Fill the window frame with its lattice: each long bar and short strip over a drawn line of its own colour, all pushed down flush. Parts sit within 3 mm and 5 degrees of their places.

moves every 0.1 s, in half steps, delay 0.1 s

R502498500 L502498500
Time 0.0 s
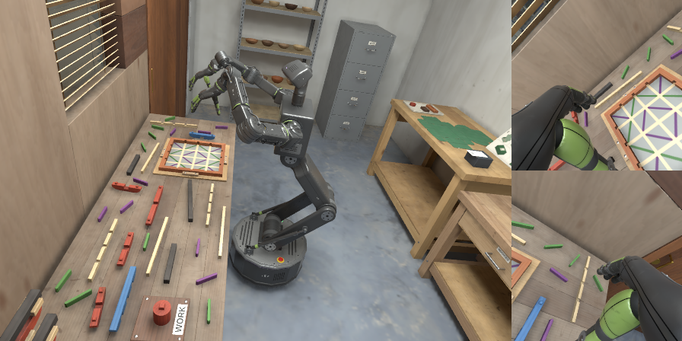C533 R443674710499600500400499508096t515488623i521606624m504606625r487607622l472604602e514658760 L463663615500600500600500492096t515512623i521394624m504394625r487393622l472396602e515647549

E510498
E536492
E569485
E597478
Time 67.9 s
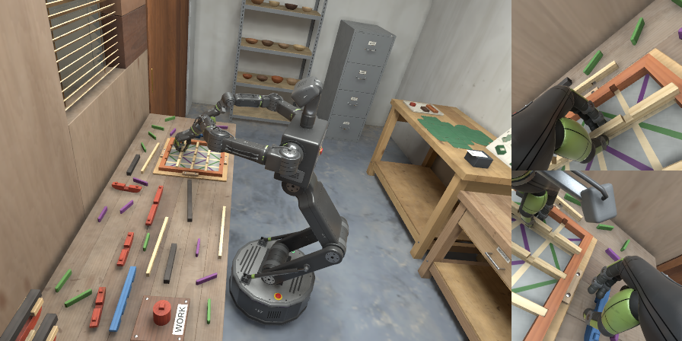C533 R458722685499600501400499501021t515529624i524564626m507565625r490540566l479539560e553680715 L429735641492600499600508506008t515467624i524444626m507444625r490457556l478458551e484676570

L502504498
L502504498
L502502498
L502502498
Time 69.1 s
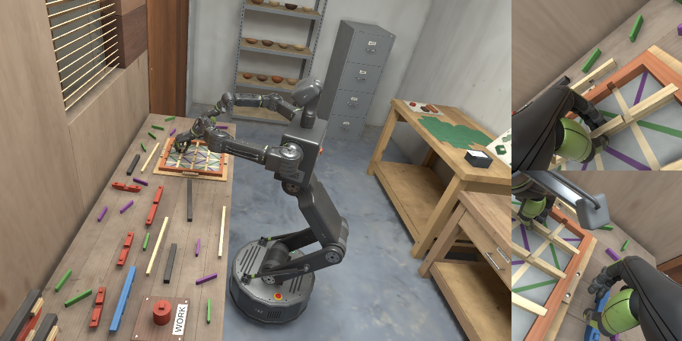C533 R458722685499600501400499501021t515529624i524564626m507565625r490540566l479539560e553680715 L429736641492600499600508506008t515467624i524444626m507444625r490457556l478458551e484677570

L502474498
L501468496
L501462496t502491498m499505497
L502458498
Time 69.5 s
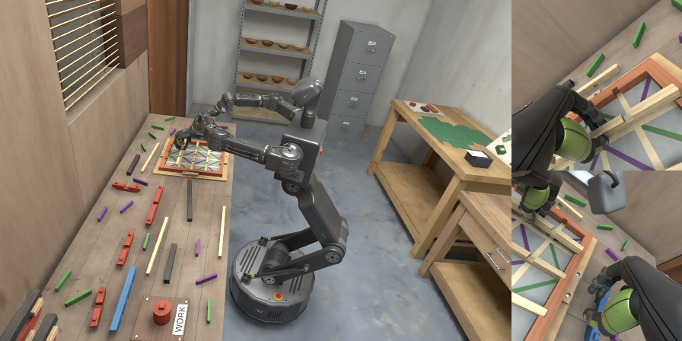C533 R458722685499600501400499501021t515529624i524564626m507565625r490540566l479539560e553680715 L429729641492600499600508506008t515467624i524444626m507444625r490457556l478458551e483674570

L502458498
L502472498e503480503
Le503488503
L502496498
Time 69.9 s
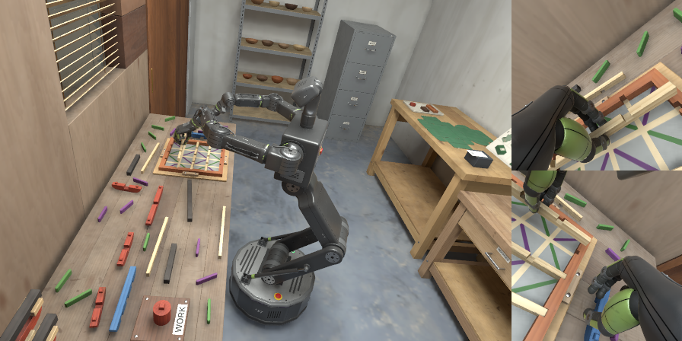C533 R458722685499600501400499501021t515529624i524564626m507565625r490540566l479539560e553680715 L429724641492600499600508506008t516467624i524444626m506444625r490457556l478458551e484670570

hold
L501500496
L501514496504504499500
L501530496505508497500
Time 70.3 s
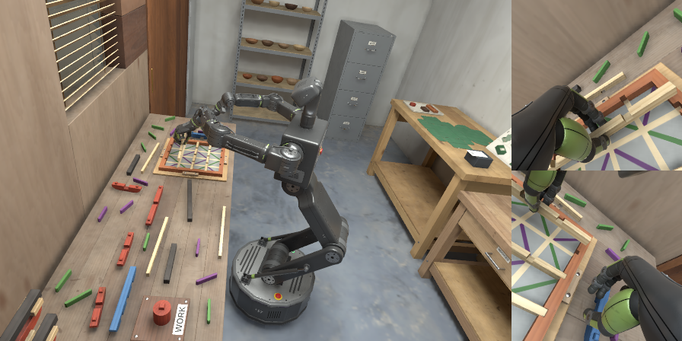C533 R458722685499600501400499501021t515529624i524564626m507565625r490540566l479539560e553680715 L429726641493600501600507504008t516467624i524444626m506444625r490457556l478458551e483671569

L501536496503506497500
L502530498502504498500
L503516497
L502504498502502500500t500490497m500503499
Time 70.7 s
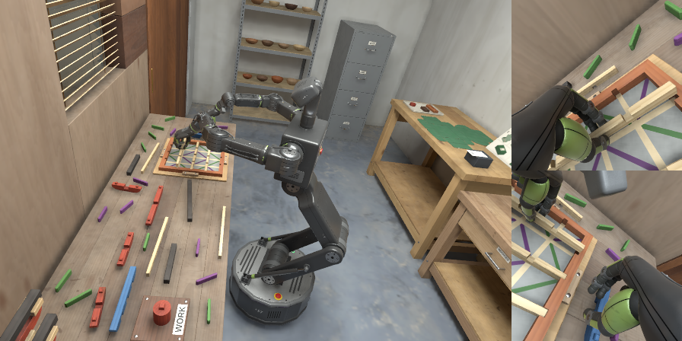C533 R458722685499600501400499501021t515529624i524564626m507565625r490540566l479539560e553680715 L429732641495600502600505501008t516467624i524444626m506444625r490457556l478458551e483675567

hold
hold
L503496495498498500500
L503498495496498501500
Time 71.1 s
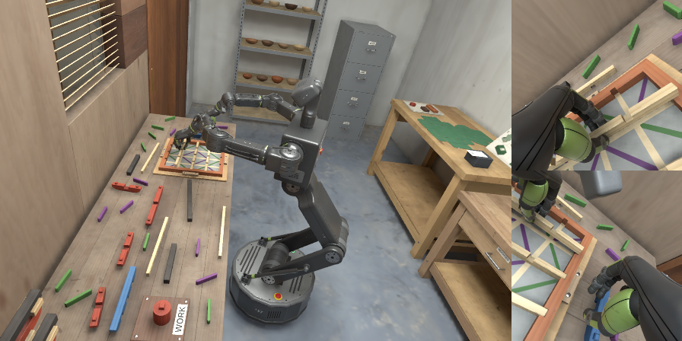C533 R458722685499600501400499501021t515529624i524564626m507565625r490540566l479539560e553680716 L429732641495600502600505501008t515467624i524444626m506444625r490457556l478458551e483675567

hold
L502500498
L502502498
L502502498
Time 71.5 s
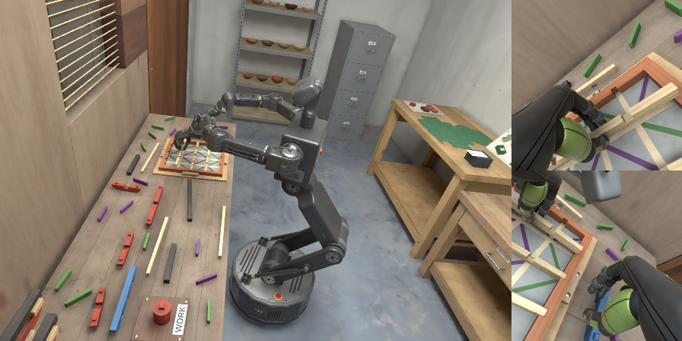C533 R458722685499600501400499501021t515529624i524564626m507565625r490540566l479539560e553680715 L429733640494600501600506502008t515467624i524444626m506444625r490457556l478458551e483675568

L502502498
L502502498
L502504498
hold
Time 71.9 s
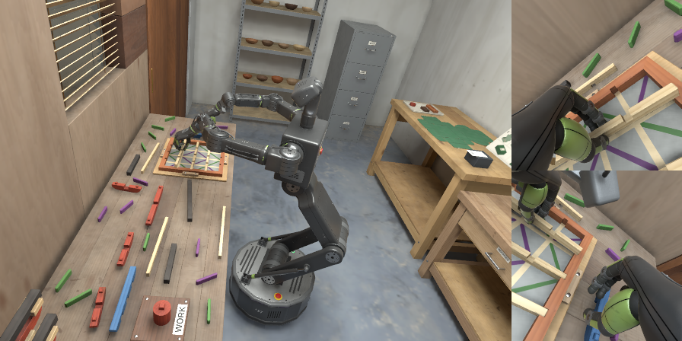C533 R458722685499600501400499501021t515529624i524564626m507565625r490540566l479539560e553680715 L429733641494600501600506502008t515467624i524444626m506444625r490457556l478458551e483675568

L502504498500498500500
hold
L502504498500500500500
hold
L501502496
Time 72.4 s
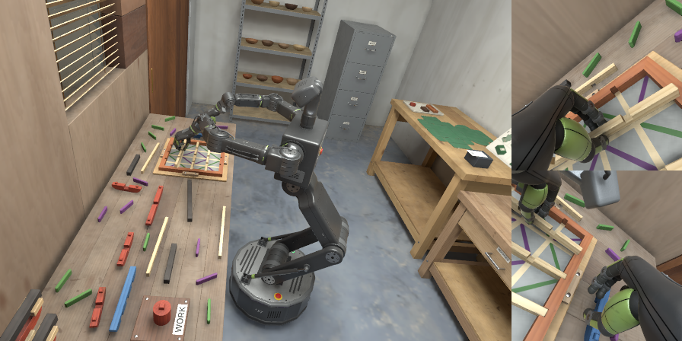C533 R458722685499600501400499501021t515529624i524564626m507565625r490540566l479539560e553680715 L429733641494600501600506502008t515467624i524444626m506444625r490457556l478458551e483675568

L501496496
L502490498
L502490498501496504500
L503492497501494506500
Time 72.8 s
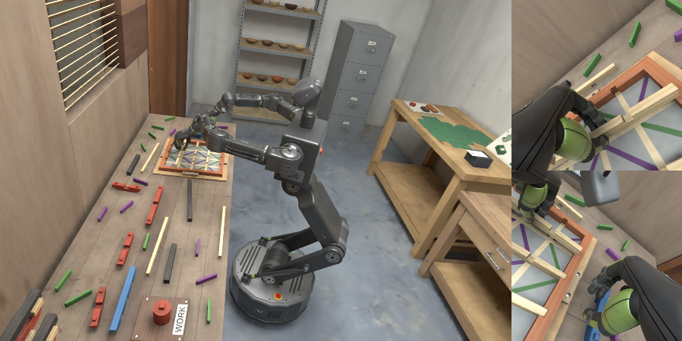C533 R458722685499600501400499501021t515529624i524564626m507565625r490540566l479539560e553680715 L429732641494600501600506502008t515467624i524444626m506444625r490457556l478458551e483675568

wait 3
L502498498
hold
hold
L503500497
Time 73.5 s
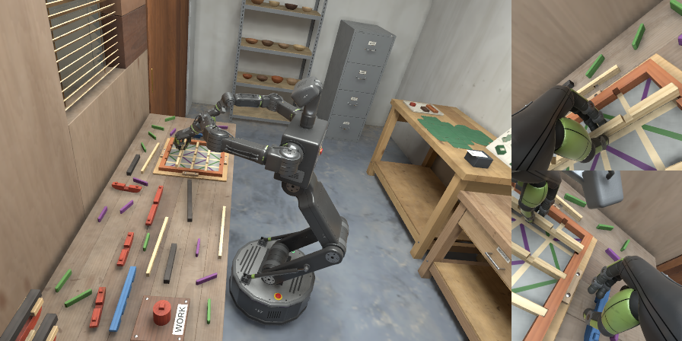C533 R458722685499600501400499501021t515529624i524564626m507565625r490540566l479539560e553680715 L429732641492600501600508505008t515467624i524444626m506443625r490457556l478458551e483675568

hold
hold
hold
L500498498500498500500
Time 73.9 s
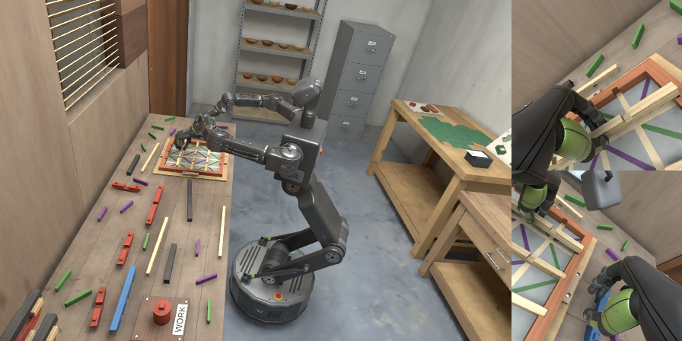C533 R458722685499600501400499501021t515529624i524564626m507565625r490540566l479539560e553680715 L429733641492600501600508505008t515467624i524444626m506444625r490457556l478458551e483675568

L500498498500498498500
hold
L502498498
L502500498498500500500
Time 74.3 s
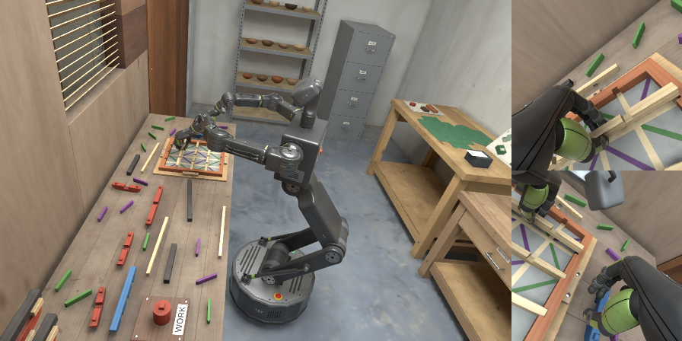C533 R458722685499600501400499501021t515529624i524564626m507565625r490540566l479539560e553680715 L429733641493600501600507506008t515467624i524444626m506443625r490457556l478458551e483675569

hold
L502500498
L502502498t502491498i499505498
L502502498
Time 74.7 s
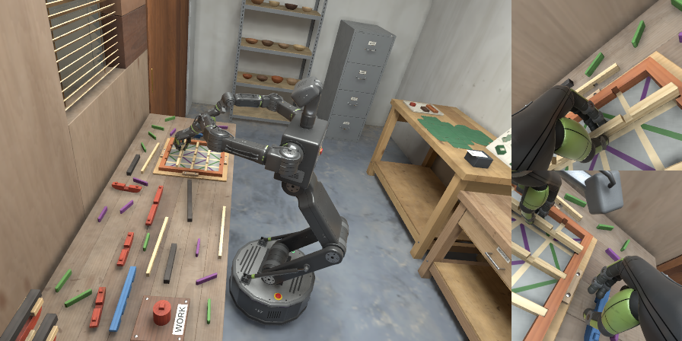C533 R458722685499600501400499501021t515529624i524564626m507565625r490540566l479539560e553680715 L429733641493600500600507505008t515467624i524444626m506444625r490457556l478458551e483676570

L502502498
hold
hold
hold
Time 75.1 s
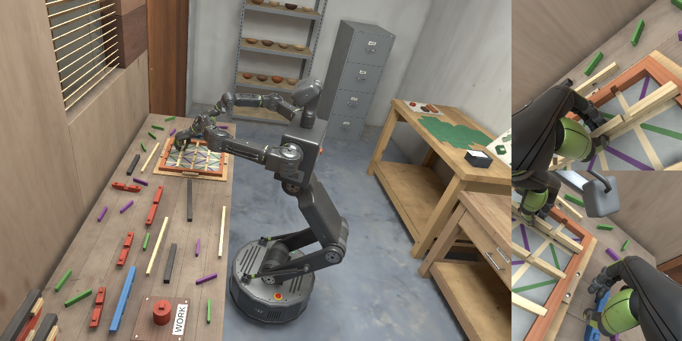C533 R458722685499600501400499501021t515529624i524564626m507565625r490540566l479539560e553680715 L429734641492600500600508505008t515467625i524444626m506444625r490457556l478458551e483676570

hold
hold
hold
L501496496
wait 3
L502494498
L502490498
L503490497501500496500
L503494495503502493500
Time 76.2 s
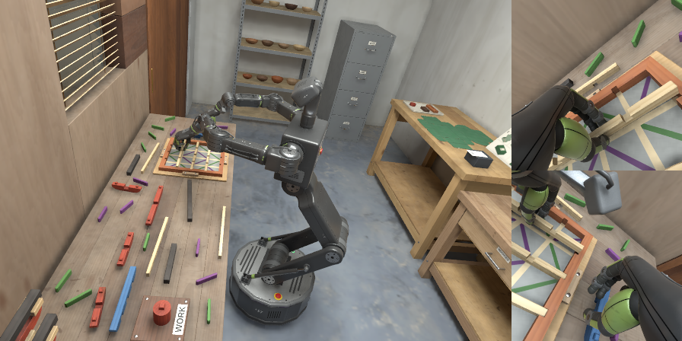C533 R458722685499600501400499501021t515529624i524564626m507565625r490540566l479539560e553680715 L429733641493600500600507505008t515467625i524444626m506444625r490457556l478458551e483675570

L501496496503502495500
hold
hold
hold
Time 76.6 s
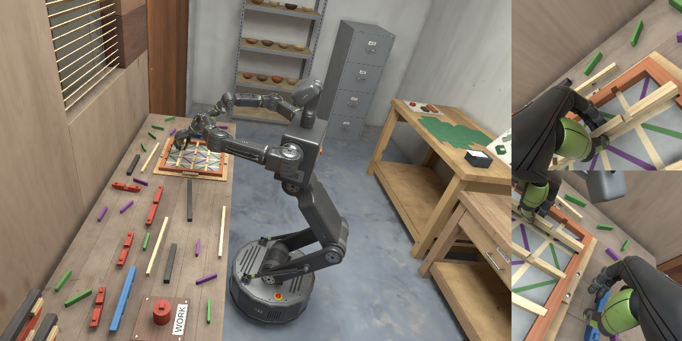C533 R458722685499600501400499501021t515529624i524564626m507565625r490540566l479539560e553680715 L429733641496600501600504505008t515467625i524444626m506444625r490457556l478458551e483675569

hold
L502502498498500498500
L502504500
L502504500498500498500
L502500498498500500500
L502500498498500500500
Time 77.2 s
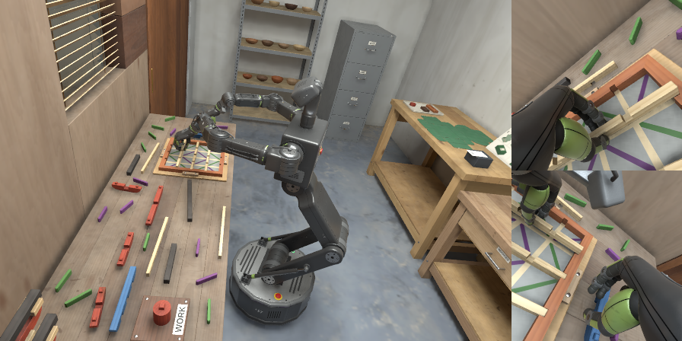C533 R458722685499600501400499501021t515529624i524564626m507565625r490540566l479539560e553680715 L429734641497600500600503505008t515467625i524444626m506444625r490457556l478458551e484676570

L502500498498500500500
L502500498498500500500
L502498498498500500500
L502498498
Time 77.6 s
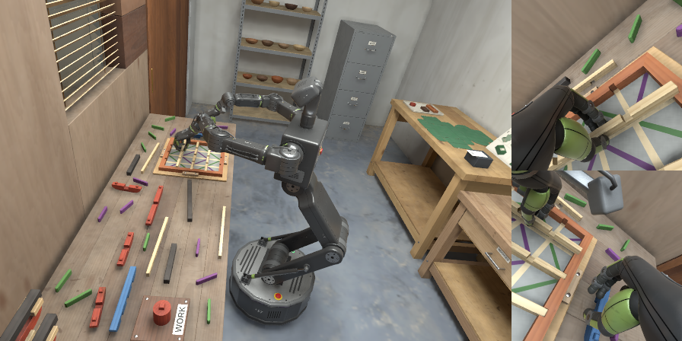C533 R458722685499600501400499501021t515529624i524564626m507565625r490540566l479539560e553680715 L429734641497600498600503505008t515467625i524444626m506444625r490457556l478458551e484676571

hold
hold
L502498498
L502500498
L502502498
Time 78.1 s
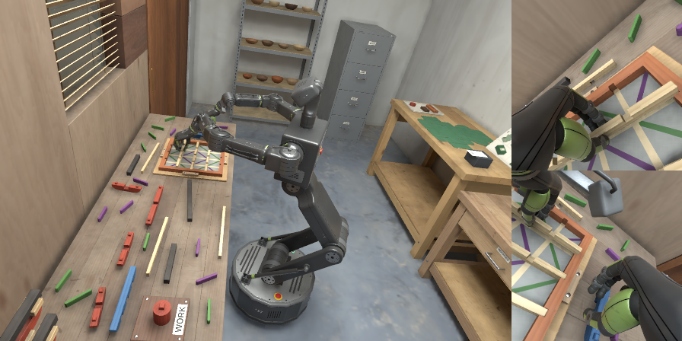C533 R458722685499600501400499501021t515529624i524564626m507565625r490540566l479539560e553680715 L429735641497600498600503505008t515467625i524444626m506444625r490457556l478458551e484677571

L503502497
hold
hold
L502500498
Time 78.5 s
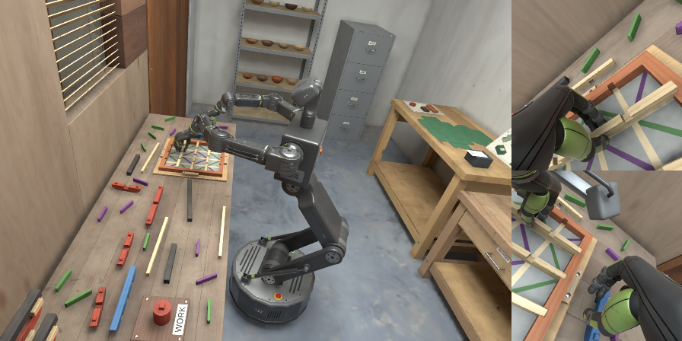C533 R458722685499600501400499501021t515529624i524564626m507565625r490540566l479539560e553680715 L429735641497600498600503504008t515467625i524444626m506443625r490457556l478458551e484677571

L502502498
L502502498
L501502496
L501504496
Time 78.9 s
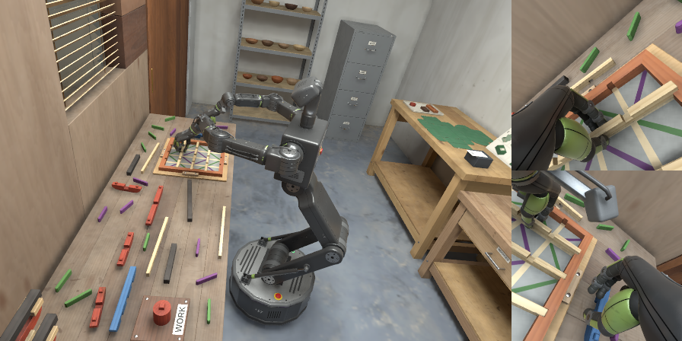C533 R458722685499600501400499501021t515529624i524564626m507565625r490540566l479539560e553680715 L429736641497600498600503504008t515467625i524444626m506444625r490457556l478458551e484677571

L502504498
L502502498
L502502498
hold
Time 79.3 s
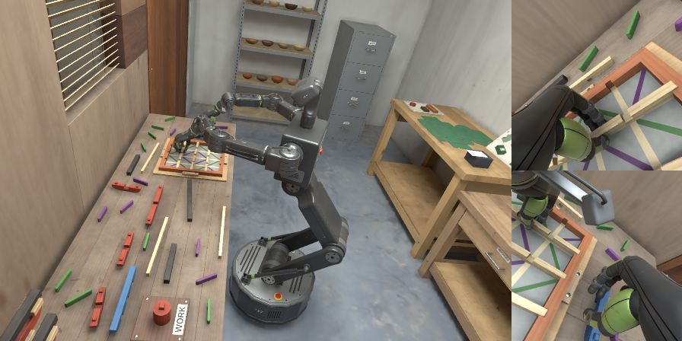C533 R458722685499600501400499501021t515529624i524564626m507565625r490540566l479539560e553680715 L429738641497600498600503504008t515467625i524444626m506444625r490457556l478458551e484678572

hold
hold
Lt500495499i500503499m500502499
Lt499500500i500501500m500501500
Lt500502500i500498500m500498500
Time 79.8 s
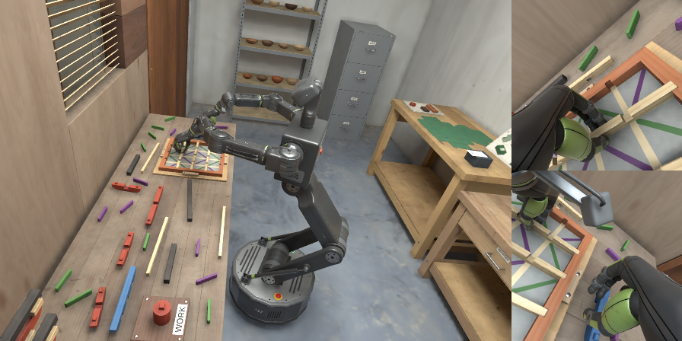C533 R458722685499600501400499501021t515529624i524564626m507565625r490540566l479539560e553680715 L429738641497600498600503504009t515467625i524444626m507443625r490457556l478458551e484678572

Lt500504500i500496500m500495500
Lt500505499i501489500m500492499r500501502l500501501
Lt500503500i500493500m500494500r500500504l501503503
Lt500500499i499496499r500501504l500501504
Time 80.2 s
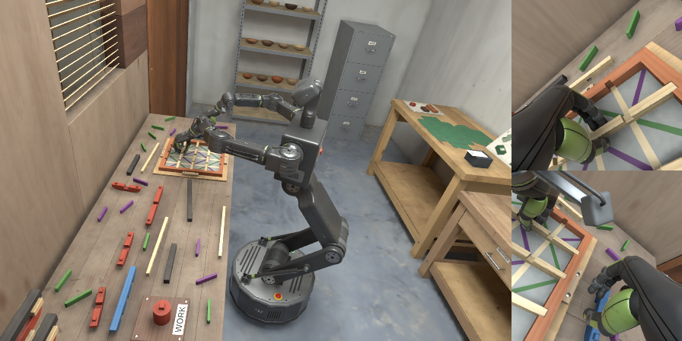C533 R458722685499600501400499501021t515529624i524564626m507565625r490540566l479539560e553680715 L429738641497600498600503504020t515472624i525437626m507437625r490458557l478459551e484678572

Lt500498500i499500499l500501503
L503496497r500503504l501501505
L503494497r500502504
L501488496r500501505l501500504
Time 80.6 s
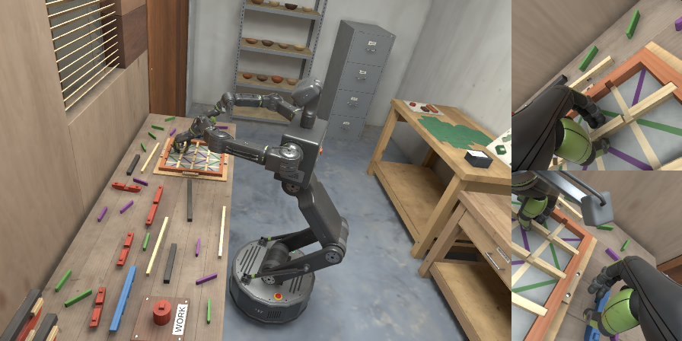C533 R458722685499600501400499501021t515529624i524564626m507565625r490540566l479539560e553680715 L429737641497600498600503504020t515471624i524435625m507436625r490460562l479461557e484678572

L501482496i500501500r500500502e500484502
L503478493502500498500t500495500i500504500m500505500r500500502e499482494
L503476487503500497500
L505480485503500497500t500495500i500504500m500505500
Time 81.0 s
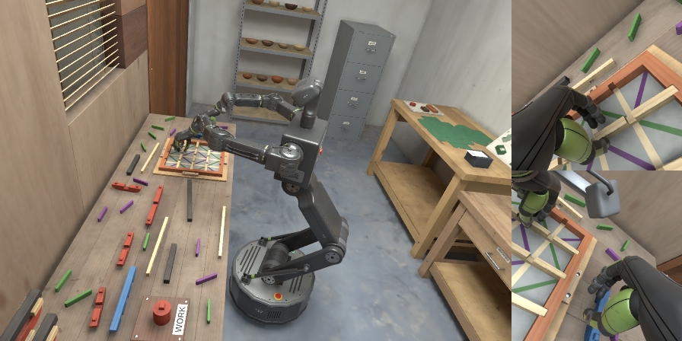C533 R458722685499600501400499501021t515529624i524564626m507565625r490540566l479539560e553680715 L429734640498600499600502505013t515467624i524438625m507439625r490460566l479461560e483675570

L504486491t500496500i500504500m500505500
Lt500496500i500504500m500505500
Lt500496500i500505500m500505500
L502500500t500496500i500505500m500505500
